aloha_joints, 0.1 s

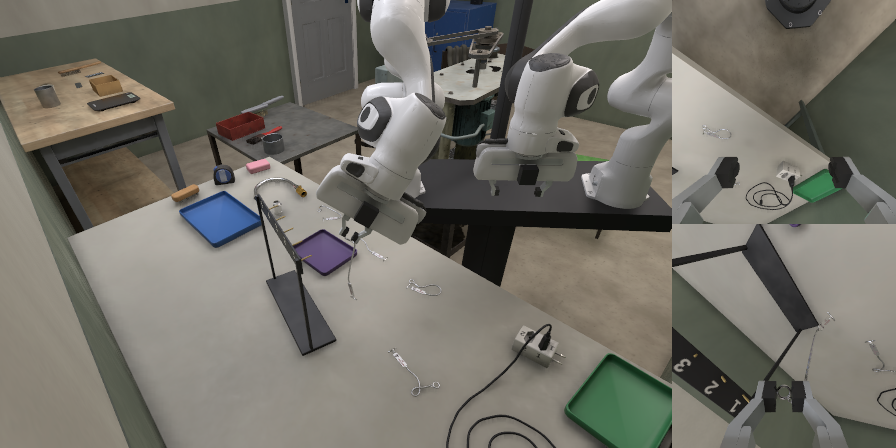R joints -1 10 -2 119 -46 42 30, 680 -448 223, 27 -50 -82, 8 86 -50, 13. L joints 44 15 3 109 -1 57 48, 476 -92 208, 0 0 -100, 0 100 0, 80. Camera 1285 -354 696, -79 -16 -59, -15 99 -6
[0.772, 0.258, 0.059, 1.895, -0.018, 0.990, 0.839, 1.00, -0.020, 0.176, -0.039, 2.069, -0.803, 0.726, 0.525, 0.16]

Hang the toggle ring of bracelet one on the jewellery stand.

[0.772, 0.258, 0.059, 1.895, -0.018, 0.989, 0.839, 1.00, 0.010, 0.193, -0.068, 2.037, -0.846, 0.704, 0.904, 0.11]
